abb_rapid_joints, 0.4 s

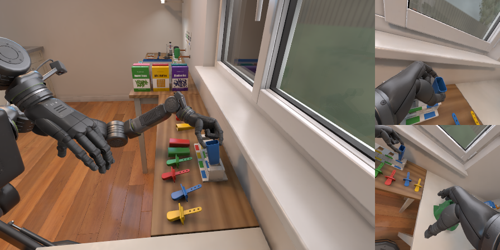R joints 131 12 -82 101 -94 98 -91, 434 47 262, 0 0 -100, 100 0 0, 96, tips 15 -12 123, 21 106 124, 4 106 125, -13 107 122, -28 104 102. L joints 57 37 -4 75 69 -60 29, 695 336 147, 36 -77 -53, -93 -32 -17, 26, tips 15 -18 124, 15 -73 125, 6 -45 63, -10 -43 56, -22 -42 51. Torso joints 184. Camera 723 -244 539, -17 86 -49, 98 21 2
T_ROB_R: MoveAbsJ [131.1,11.5,-81.7,100.8,-93.6,98.1,-91.3], vmax, fine, tool0;
T_ROB_R: g_MoveTo 96.0;
T_ROB_R: Set_thumb [14.9,-12.0,123.1];
T_ROB_R: Set_index [21.1,105.6,124.2];
T_ROB_R: Set_middle [3.9,106.3,125.3];
T_ROB_R: Set_ring [-12.5,106.7,121.6];
T_ROB_R: Set_little [-28.1,104.3,102.2];
T_ROB_L: MoveAbsJ [57.0,36.5,-4.1,74.8,69.4,-60.4,29.4], vmax, fine, tool0;
T_ROB_L: g_MoveTo 26.0;
T_ROB_L: Set_thumb [14.6,-18.3,124.0];
T_ROB_L: Set_index [14.8,-73.4,125.3];
T_ROB_L: Set_middle [6.2,-45.2,62.9];
T_ROB_L: Set_ring [-9.8,-43.3,55.5];
T_ROB_L: Set_little [-22.2,-41.9,50.9];
Set_torso [183.7];

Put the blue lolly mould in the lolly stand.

T_ROB_L: MoveAbsJ [60.5,35.0,-6.7,65.3,69.3,-63.5,29.6], vmax, fine, tool0;
T_ROB_L: g_MoveTo 11.0;
T_ROB_L: Set_thumb [15.6,-30.0,122.1];
T_ROB_L: Set_index [16.1,-62.4,123.4];
T_ROB_L: Set_middle [6.2,-44.5,62.8];
T_ROB_L: Set_ring [-9.9,-43.5,55.4];
T_ROB_L: Set_little [-21.7,-41.4,51.2];
